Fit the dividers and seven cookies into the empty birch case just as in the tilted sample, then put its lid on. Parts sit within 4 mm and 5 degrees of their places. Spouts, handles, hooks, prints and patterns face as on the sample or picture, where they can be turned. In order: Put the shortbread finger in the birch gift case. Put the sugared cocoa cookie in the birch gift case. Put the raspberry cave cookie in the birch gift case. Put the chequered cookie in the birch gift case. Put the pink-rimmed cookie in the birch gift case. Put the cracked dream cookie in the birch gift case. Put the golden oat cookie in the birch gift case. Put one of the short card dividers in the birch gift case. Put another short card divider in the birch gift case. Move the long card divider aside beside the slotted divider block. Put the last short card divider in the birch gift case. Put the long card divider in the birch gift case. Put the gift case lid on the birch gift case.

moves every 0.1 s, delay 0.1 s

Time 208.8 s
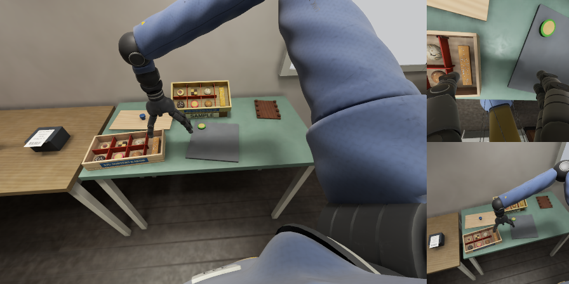C546 R450634390510599501599490512153t500408677i515590678m485591678e540502383

R499506499
R499515499
R500523498
R500527498
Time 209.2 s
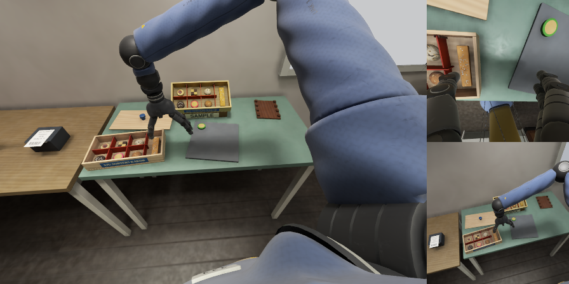C546 R450638390510599501599489512153t500408677i515590678m485591678e538506384

R499524499501500500500
R499517499
R500508498
hold
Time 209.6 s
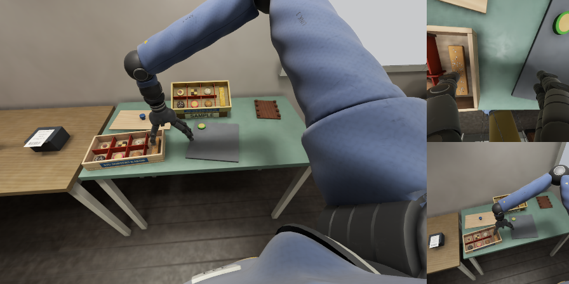C546 R450647390511599502599489512153t500408677i515590678m485591678e537511386

hold
hold
hold
R499501499
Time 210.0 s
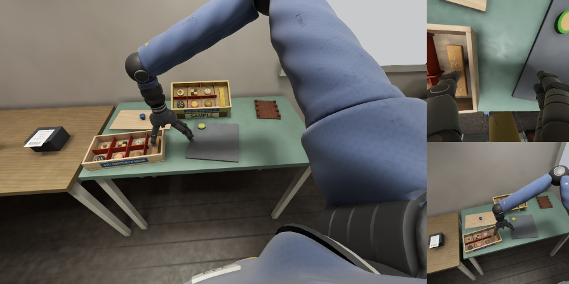C546 R450648390511599502599489512153t500408677i515590678m485591678e537511386

R499504499
R500505499
R500505499
R500498499
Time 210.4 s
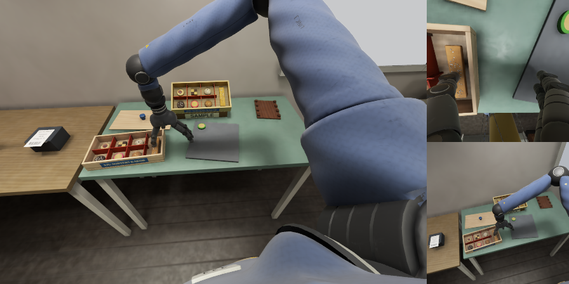C546 R450649390510599502599490512153t500408676i515590678m485591678e537513386

hold
hold
hold
hold
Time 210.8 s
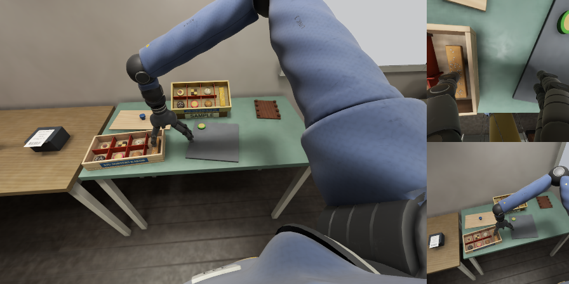C546 R450649390510599502599490512153t500408677i515590678m485591678e537512386

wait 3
Rt500499500
R500499500
hold
R499500500
Rt500501500
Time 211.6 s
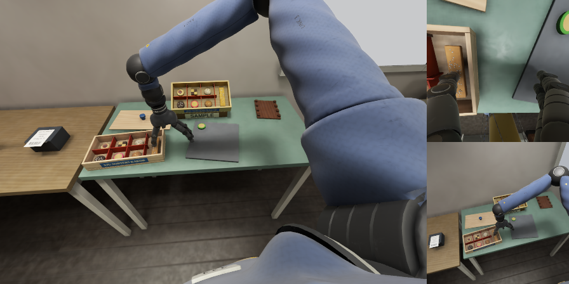C546 R450649390510599502599490512153t500407677i515590678m485591678e537512386

R499499499
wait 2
R500492499
R500484499
R499474499
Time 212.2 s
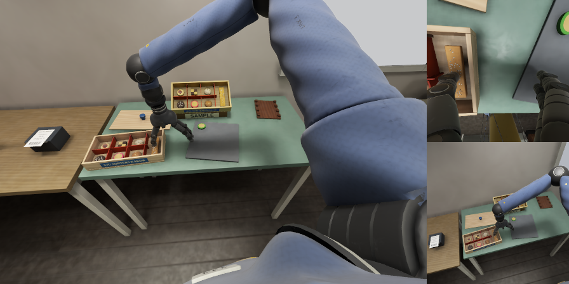C546 R450647390510599502599490512153t500408676i515590678m485591678e537511386

R499468499
R499469499
R499476498
R499487499
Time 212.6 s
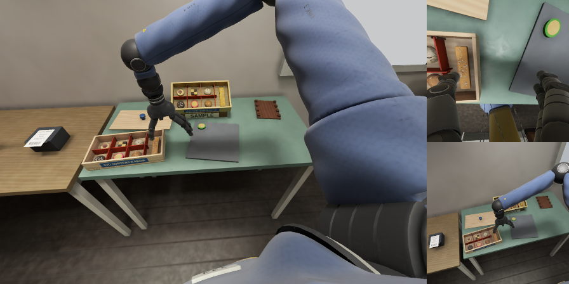C546 R450636390510599502599490512153t500408676i515590678m485591678e540504384

hold
R500499499
hold
hold
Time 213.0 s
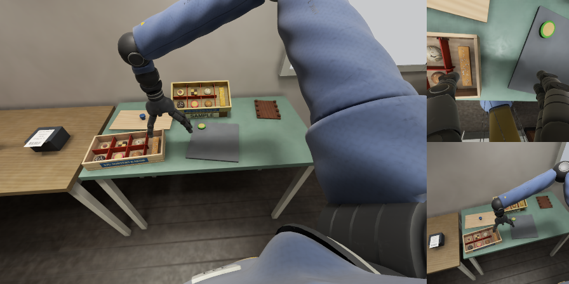C546 R450634391510599502599489512153t500408676i515590678m485591678e540504383

hold
hold
R499499498
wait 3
R495499502t500509500i500491500m500491500
R489499506t500512500i500487500m500487500e490502500
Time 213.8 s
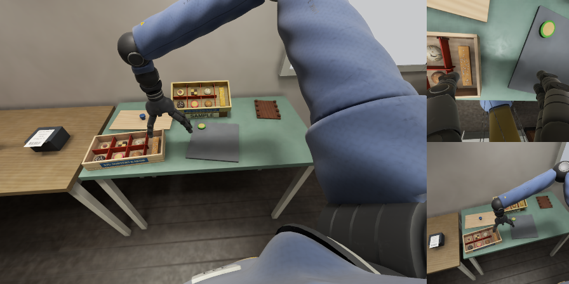C546 R449634390511599502599489512153t500408677i515590678m485591678e539504383

R482499511500501501500t500512500i500488500m500488500e485503500
R477500514t500509500i500489500m500489500e482505500
R472500518500502502500t500507500i500488500m500488500e478508500
R469500520t500506500i500488500m500489500
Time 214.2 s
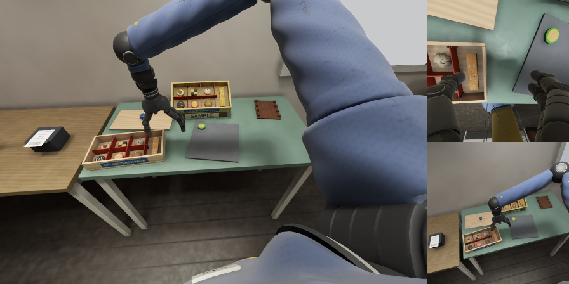C546 R442634396510600501599490511130t500423677i515575678m485575678e531505383

R469499522500502502500t500506500i500488500m500489500
R469500523500502502500t500507500i500488500m500489500
R469500523501502502500t500507500i500488500m500488500
R469500524501502502500t500508500i500488500m500488500
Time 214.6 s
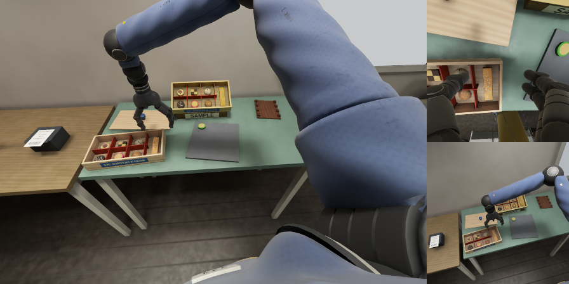C546 R429635406507600500599493508107t500431677i515560678m485561678e520509382

R470500524501502502500t500509500i500488500m500488500
R471500526501502502500t500509500i500488500m500488500
R473500526501502502500t500509500i500488500m500488500
R474500527t500509500i500488500m500488500
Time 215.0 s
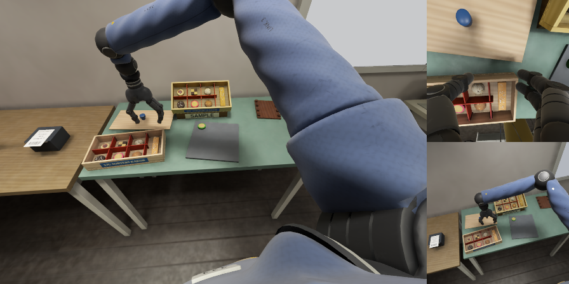C546 R416635417505600500600495505083t500441677i515546678m485547678e508513380

R475501529501502502500t500509500i500488500m500488500
R476501529501502502500t500511500i500488500m500488500
R476502530501502502500t500511500i500495500m500495500
R477504529501501502500t500512500i500495500m500494500
